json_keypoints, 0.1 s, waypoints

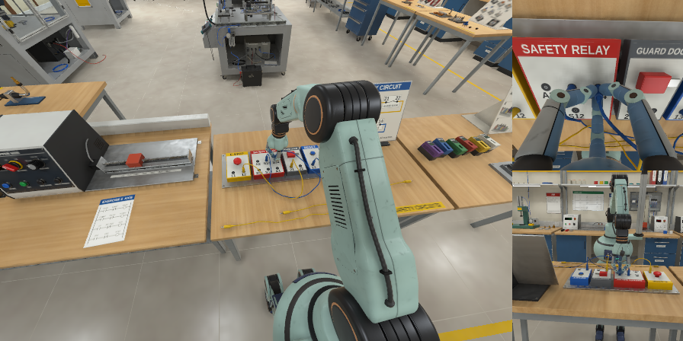R 576 26 69, 2 0 -100, -50 -87 0, 6, tips 0 -9 145, 10 5 146, -11 6 146. Base. Camera 43 200 715, 58 -8 -81, -14 -99 0
{"arm": {"points": [574.6, 26.7, 189.2, 582.9, 37.3, 69.2, 570.1, 15.1, 69.1], "thumb": [0.0, -9.0, 145.0], "index": [10.1, 5.3, 145.9], "middle": [-10.6, 5.6, 146.0]}, "base": [0.0, 0.0, 0.000]}

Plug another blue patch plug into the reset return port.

{"arm": {"points": [575.1, 26.6, 177.2, 587.1, 44.6, 57.2, 565.8, 7.8, 57.1], "thumb": [0.0, 12.1, 131.1], "index": [-20.0, -11.7, 121.7], "middle": [19.3, -11.4, 121.8]}, "base": [0.3, 0.0, 0.001]}
